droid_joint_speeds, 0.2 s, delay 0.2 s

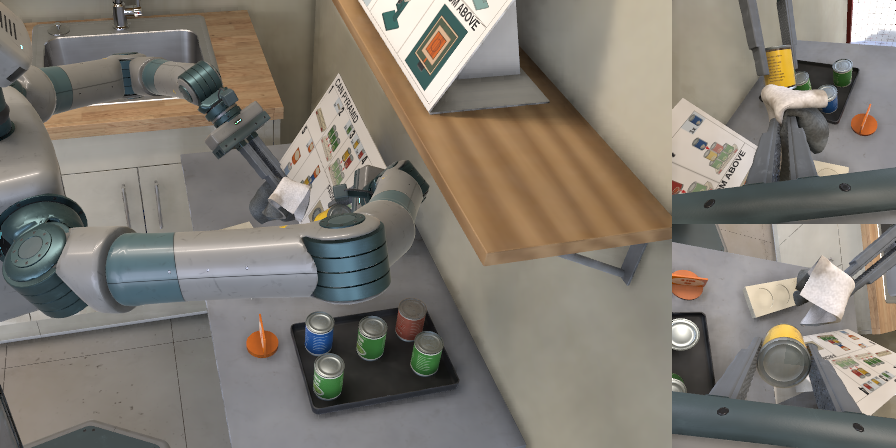R joints -66 138 53 98 -32 49 -130, 605 -127 257, -10 64 -76, 46 71 54, 57. L joints 63 39 -59 131 -117 65 9, 554 3 274, 37 -69 -62, -93 -33 -18, 10. Torso joints 776. Base. Camera 7 -1086 1225, 40 64 -65, 87 -49 6

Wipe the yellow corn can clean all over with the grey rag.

[0.52, 0.62, -0.90, 0.22, 0.00, -0.52, 1.88, 0.63, 0.04, 0.35, 0.17, 0.21, 0.35, -0.01, -0.05, 0.95, 0.001, 0.000, 0.000, 0.00]
